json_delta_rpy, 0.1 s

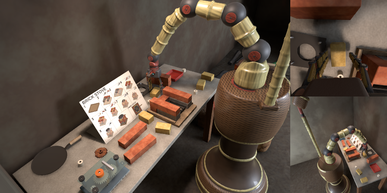R 618 -203 56, 0 0 -100, -96 28 0, 78. Base. Camera 356 1072 949, 21 -78 -59, -98 -20 -9

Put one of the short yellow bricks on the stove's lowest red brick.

{"arm": {"position": {"x": 0.6, "y": -0.2, "z": -1.6}}}
